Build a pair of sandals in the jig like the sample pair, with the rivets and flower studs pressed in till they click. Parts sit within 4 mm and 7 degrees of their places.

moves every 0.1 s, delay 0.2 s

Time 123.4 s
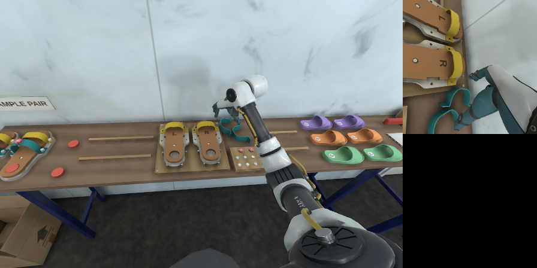C545 R537620397527594520423508564096t515489623i523600626m506604626r490540566l478539560e565607307 E470540

R518502499506518496500
R517501499506518496500
R517501500506518496500
R517501500506518496500
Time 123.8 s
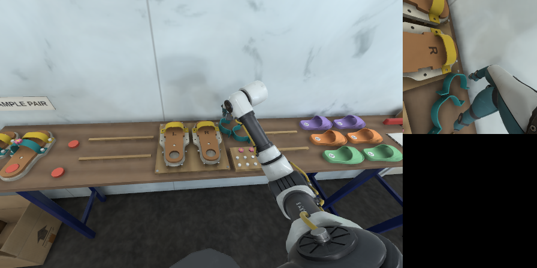C545 R545621397537591519443505582096t515489623i523600626m506604626r490540566l478539560e566610303 E470540

R517503500506518496500
R516506500506517496500
R512513500504513497500
R507519499502507498500
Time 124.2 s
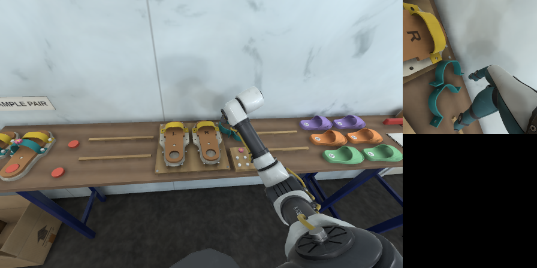C545 R551623398545588517464501593096t515489623i523600626m506604626r490540566l478539560e564614301 E470540

R504521499501503498500
R502519499
R500511499
hold
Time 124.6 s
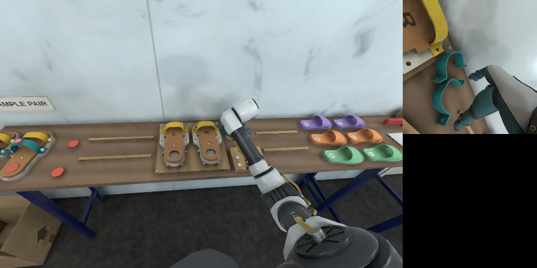C545 R554632398548586515470500595096t515489623i523600626m506604626r490540566l478539560e562617297 E470540

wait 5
R499498499
hold
hold
hold
R501505499
R502512499500501501500
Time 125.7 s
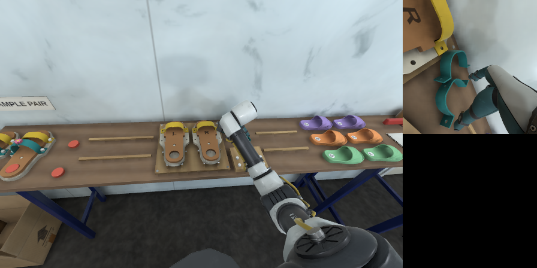C545 R554633398548586515470500595096t515489623i523600626m506604626r490540566l478539560e562617297 E470540

R502516499
R501516499
R500514498
R500511498
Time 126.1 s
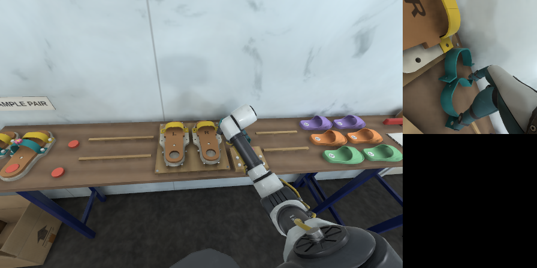C545 R554640398547587514471500596096t515489623i523600626m506604626r490540566l478539560e562619295 E470540

R500506499
hold
hold
Rt500507501i501500499m500496500
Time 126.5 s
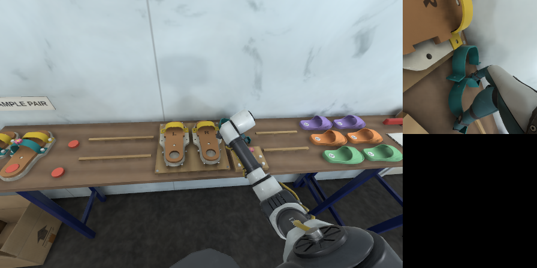C545 R554643398547587515471500596096t515489623i523600626m506604626r490540566l478539560e561620294 E470540

Ri501500499
Rt500505501m500496500
Rt501501501i500505498m500495500
hold
Rm500495500
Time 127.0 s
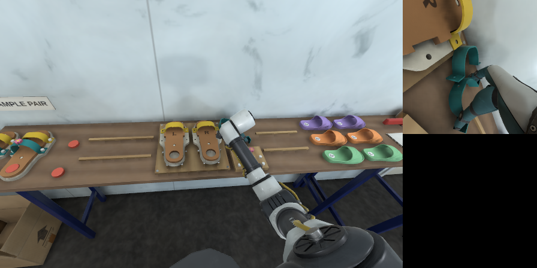C545 R554643398547587515471500596093t514491623i524598627m506600625r490540566l478539560e561620294 E470540

Rm500495500
Rm500495500
Rm500495500
Rm500495500
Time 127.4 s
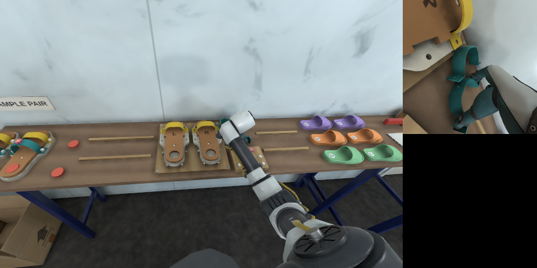C545 R554643398547587514471500596089t515492624i523599626m506594625r490540566l478539560e561620294 E470540

Rm500495500
Rm500495500
Rt500506501i500503499m500499499
Rt500512502i500501500m500498499r500500497l501501498
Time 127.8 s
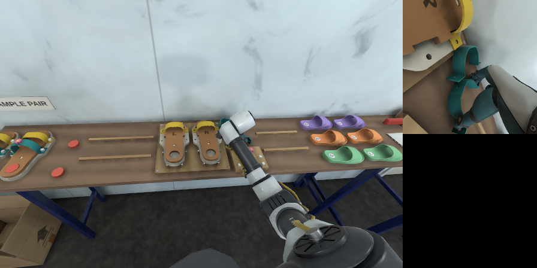C545 R554643398547587515471500596088t515491624i523599626m506589626r490540566l478539560e561620294 E470540

Rt500514502i500499500m500497499
Rt499509502m500494500l501501497
Rt499507501m500491500r500500497l501500497
Ri500499500
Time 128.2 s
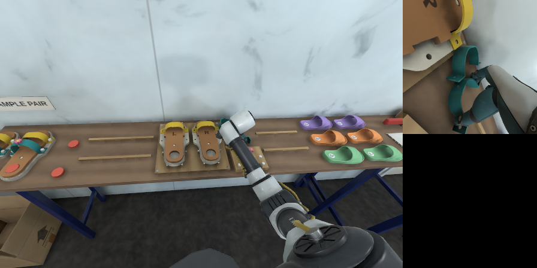C545 R554643398547587515471500596083t516497625i523598626m506592625r491541563l479540557e561620294 E470540

Rr499500497l500500498
Rr499500497l500500498
R501497499499500504500
R503495500497500511500r500501497l500501498
R506493500495500517500
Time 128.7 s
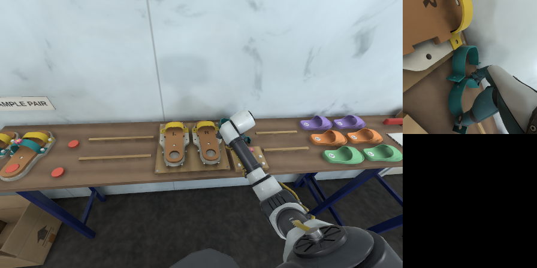C545 R554643398547587514471500596083t515496625i523597626m506591625r490540560l479540554e562619294 E470540

R507493501494500519500
R507494501494500520500r500501498l500501498
R507495501494500520500
R507495501494500520500
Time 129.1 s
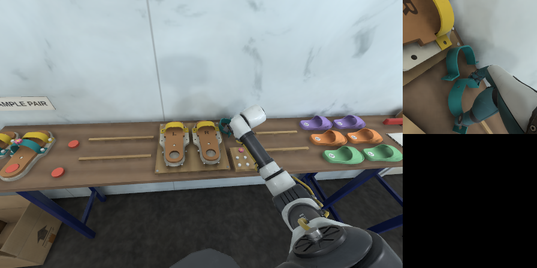C545 R556641399522597507471500596083t515496625i523597626m506591625r490541557l478541552e574611297 E470540

R507496501494500519500t499508501r500502499
R507497501494500519500
R507498501494500519500
R507499501493500520500
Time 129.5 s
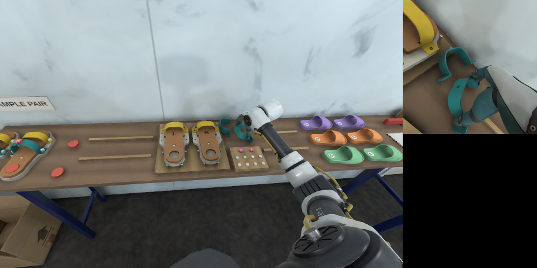C545 R558641399495600499471500596083t515496625i523597626m506591625r490543556l478541551e584602298 E470540

R507499501493500520500
R506500500495500516500
R504500500
R503500500
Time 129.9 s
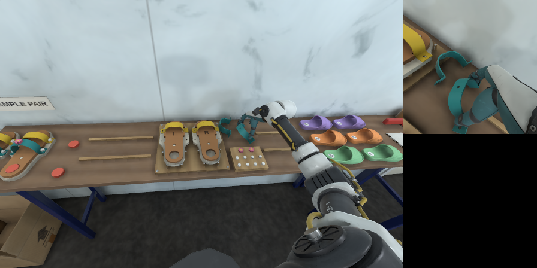C545 R560640400470595491471500596083t515496625i523597626m506591625r490543556l478541551e587596301 E470540

R503500500
R503500500
R503500500
R503501499
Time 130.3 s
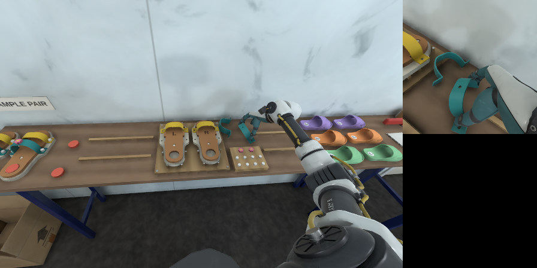C545 R562641400467594490471500596083t515496625i523597626m506591625r490543556l478541551e587595302 E470540

R503501499
R504501499
R503501500t500508501m500493500
R502501499
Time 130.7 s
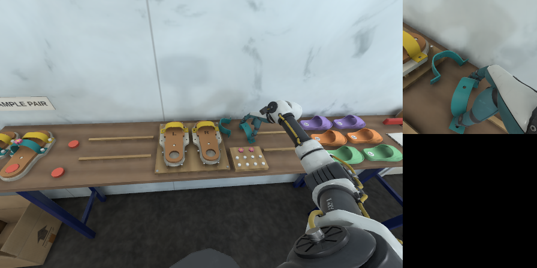C545 R563642401467594490471500596083t515496625i523597626m506591625r490543556l478541551e587595302 E470540

hold
hold
hold
Rt500504501m500496500
